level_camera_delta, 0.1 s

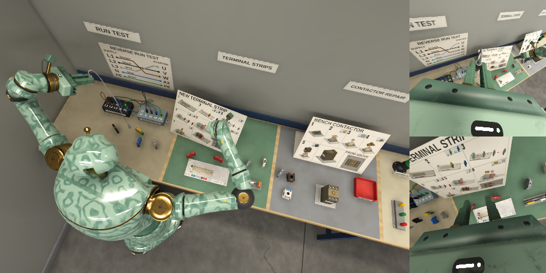R 104 1101 527, 3 93 38, 91 13 -38, 34. L -421 780 596, 64 53 55, 66 -1 -76, 12. Base. Camera 1415, 3 91 42, 100 -4 0

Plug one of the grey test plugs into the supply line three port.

R501500499500500500500 L501500499500500500489 B499522512
